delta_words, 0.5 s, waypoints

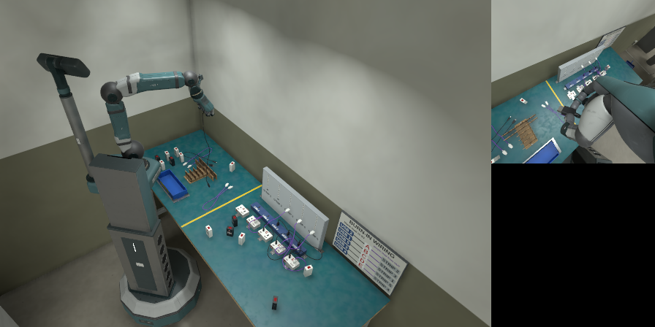R -203 980 1562, -23 87 44, 79 43 -43, 4, tips 19 33 107, 19 58 109, 6 45 62. Base. Camera 1617, 1 65 76, 100 -1 0

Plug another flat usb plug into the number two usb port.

R right 58 up 1 near 26 tipaway 1 cw 5 tipright 7 close 4t501514492i502486491m500501500 B500500500
